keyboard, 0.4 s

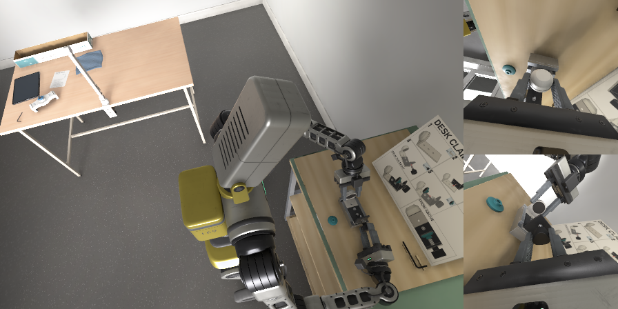R 360 1034 277, 0 10 99, 38 -92 10, 31. L 331 1029 402, 10 91 -41, 97 0 24, 44. Base. Camera 1106, -10 86 51, 99 11 0

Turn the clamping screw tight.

R> r2 w2 k11 j45 x31 L> x10
